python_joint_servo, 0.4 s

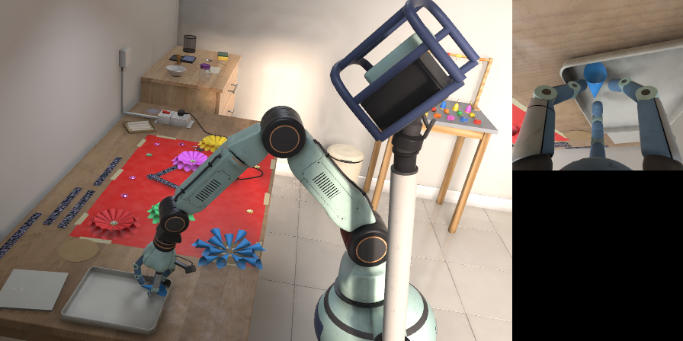R joints -9 27 104 -14 26 -29, 513 67 777, 22 -4 -98, 64 76 11, 37, tips 0 -27 146, 23 13 147, -23 13 147. Torso joints 158. Base. Camera 218 1137 1722, 4 -89 -45, -99 -11 13
arm.servo_j([-0.158, 0.476, 1.819, -0.238, 0.454, -0.509])
arm.gripper.move(0.037)
arm.move_thumb(0.000, -0.027, 0.146)
arm.move_index(0.023, 0.013, 0.147)
arm.move_middle(-0.023, 0.013, 0.147)
torso.move(0.158)
base.move(0.000, 0.000, 0.000)

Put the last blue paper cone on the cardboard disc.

arm.servo_j([-0.156, 0.470, 1.838, -0.241, 0.441, -0.508])
arm.gripper.move(0.038)
arm.move_middle(-0.023, 0.013, 0.146)
